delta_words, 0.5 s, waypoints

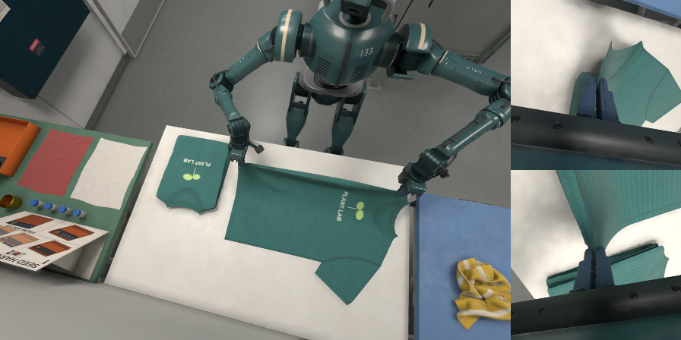R -114 949 393, -5 97 -25, -22 -25 -94, 3. L 501 948 253, -6 97 -24, -22 -25 -94, 4. Base. Camera 1886, -6 93 35, 100 6 0

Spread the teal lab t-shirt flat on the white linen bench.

R right 4 down 19 away 20 tipnear 3 tipleft 1 close 1 L right 6 down 18 away 19 tipnear 3 tipleft 1 close 1 B500500500
